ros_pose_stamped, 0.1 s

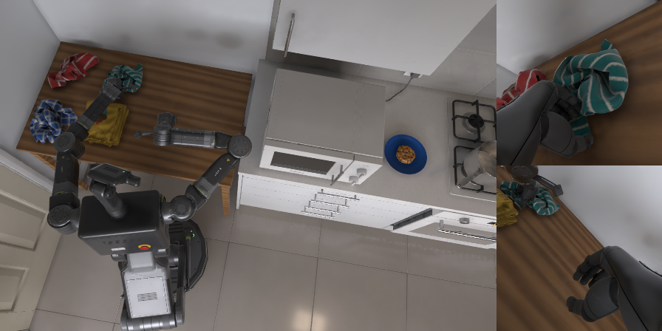R 456 -157 963, 9 0 -100, 100 -1 9, 27, tips 15 26 124, 21 68 125, 4 68 125, -13 68 122, -28 70 109. L 756 84 801, 5 1 -100, -99 -16 -5, 34, tips 15 -22 125, 21 -72 125, 4 -71 125, -13 -72 122, -28 -74 109. Base. Camera -274 -377 2441, 33 -8 -94, -11 -99 5
right_pose: {position: {x: 0.4560, y: -0.1575, z: 0.9628}, orientation: {x: 0.711, y: 0.702, z: 0.032, w: 0.032}}
right_gripper: {position: 0.0270}
right_thumb: {thumb_x: 0.0150, thumb_y: 0.0259, thumb_z: 0.1242}
right_index: {index_x: 0.0211, index_y: 0.0677, index_z: 0.1253}
right_middle: {middle_x: 0.0042, middle_y: 0.0680, middle_z: 0.1250}
right_ring: {ring_x: -0.0126, ring_y: 0.0684, ring_z: 0.1215}
right_little: {little_x: -0.0277, little_y: 0.0703, little_z: 0.1092}
left_pose: {position: {x: 0.7564, y: 0.0839, z: 0.8011}, orientation: {x: -0.762, y: 0.647, z: -0.017, w: 0.020}}
left_gripper: {position: 0.0343}
left_thumb: {thumb_x: 0.0152, thumb_y: -0.0222, thumb_z: 0.1247}
left_index: {index_x: 0.0206, index_y: -0.0715, index_z: 0.1254}
left_middle: {middle_x: 0.0040, middle_y: -0.0713, middle_z: 0.1254}
left_ring: {ring_x: -0.0130, ring_y: -0.0719, ring_z: 0.1216}
left_little: {little_x: -0.0278, little_y: -0.0741, little_z: 0.1091}
base: {forward: 0.0000, left: 0.0000, turn_left: 0.000}

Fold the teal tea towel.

right_pose: {position: {x: 0.4561, y: -0.1572, z: 0.9629}, orientation: {x: 0.711, y: 0.702, z: 0.032, w: 0.032}}
right_gripper: {position: 0.0267}
right_index: {index_x: 0.0210, index_y: 0.0677, index_z: 0.1253}
right_middle: {middle_x: 0.0044, middle_y: 0.0675, middle_z: 0.1251}
right_ring: {ring_x: -0.0121, ring_y: 0.0688, ring_z: 0.1218}
right_little: {little_x: -0.0272, little_y: 0.0700, little_z: 0.1088}
left_pose: {position: {x: 0.7566, y: 0.0847, z: 0.7939}, orientation: {x: -0.762, y: 0.647, z: -0.017, w: 0.019}}
left_gripper: {position: 0.0346}
left_thumb: {thumb_x: 0.0154, thumb_y: -0.0222, thumb_z: 0.1248}
left_middle: {middle_x: 0.0040, middle_y: -0.0711, middle_z: 0.1252}
left_ring: {ring_x: -0.0129, ring_y: -0.0719, ring_z: 0.1215}
left_little: {little_x: -0.0277, little_y: -0.0743, little_z: 0.1091}
base: {forward: -0.0001, left: 0.0000, turn_left: 0.000}
